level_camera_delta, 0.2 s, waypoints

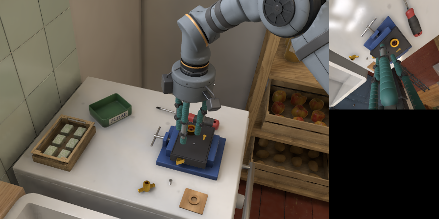R 83 615 618, 0 100 -1, 33 1 94, 44. Camera 714, 3 66 75, 100 -4 0

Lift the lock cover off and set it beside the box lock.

R513503535501520499500
